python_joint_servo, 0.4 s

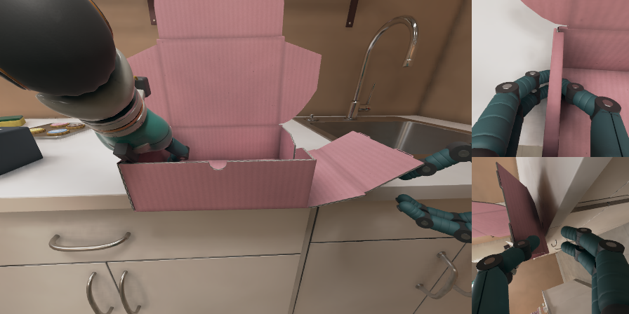R joints -11 73 -5 124 -52 21 -67, 386 -254 937, 61 73 -32, -24 -21 -95, 27, tips 0 -23 145, 12 22 146, -12 22 146. L joints 117 45 -124 122 -141 63 35, 507 123 934, 71 5 -70, 1 -100 -6, 3, tips 0 17 144, 12 -3 146, -12 -3 147. Torso joints 481. Base. Head -3 24. Camera 199 -5 1072, 92 -4 -40, -5 -100 0
right.servo_j([-0.188, 1.266, -0.088, 2.157, -0.907, 0.359, -1.173])
right.gripper.move(0.027)
right.move_thumb(0.000, -0.023, 0.145)
right.move_index(0.012, 0.022, 0.146)
right.move_middle(-0.012, 0.022, 0.146)
left.servo_j([2.043, 0.777, -2.157, 2.133, -2.467, 1.095, 0.613])
left.gripper.move(0.003)
left.move_thumb(0.000, 0.017, 0.144)
left.move_index(0.012, -0.003, 0.146)
left.move_middle(-0.012, -0.003, 0.147)
torso.move(0.481)
base.move(0.000, 0.000, 0.000)
head.move(-0.047, 0.413)

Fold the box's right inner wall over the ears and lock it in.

right.servo_j([0.297, 1.596, -0.310, 2.188, -1.134, 0.579, -0.829])
right.gripper.move(0.028)
right.move_index(0.012, 0.022, 0.147)
left.servo_j([2.001, 0.747, -2.172, 2.132, -2.551, 1.161, 0.672])
left.gripper.move(0.000)
left.move_thumb(0.000, -0.006, 0.132)
left.move_index(0.012, 0.015, 0.135)
left.move_middle(-0.012, 0.019, 0.134)
